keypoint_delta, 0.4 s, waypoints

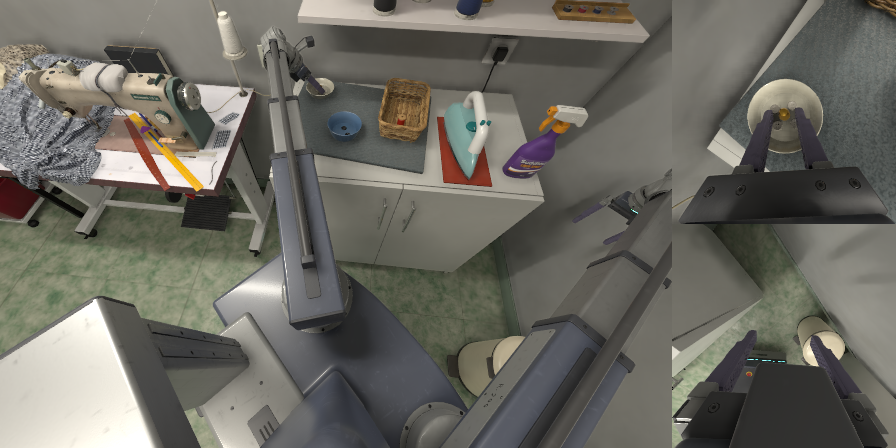R 748 680 339, 0 100 0, 64 0 -77, 80. L -64 635 919, 51 81 28, 48 0 -88, 32. Camera 671, 0 89 47, 100 0 0

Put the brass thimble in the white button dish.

R500500500500500500500500500 L492494494515485509515484509
